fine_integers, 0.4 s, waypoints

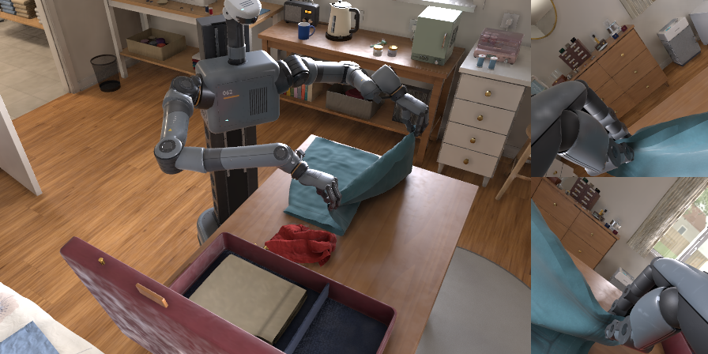R 596 124 113, 35 27 -89, 71 54 45, 2, tips 16 34 124, 24 51 125, 6 54 127, -13 48 121. L 460 518 201, 20 14 -97, -81 -54 -24, 0, tips 17 -34 124, 24 -51 125, 6 -50 126, -13 -48 121. Base. Camera 1511 -452 1054, -74 28 -62, 37 93 -2
59637,12381,11335,12750,25795,6095,194,1640,3400,12425,2381,5107,12513,560,5382,12694,-1263,4788,12149,45968,51760,20077,-25759,13731,-1628,0,1697,-3449,12422,2379,-5077,12504,560,-5032,12625,-1264,-4796,12133,0,0,0

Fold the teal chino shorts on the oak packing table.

59428,16639,11406,12692,25806,6152,0,2145,7112,10721,2174,2819,11384,560,3884,11924,-1215,4764,12138,42989,54907,20135,-25788,13667,-1559,0,2190,-7107,10731,2174,-2824,11385,560,-3715,11906,-1218,-4794,12133,-854,28,-660
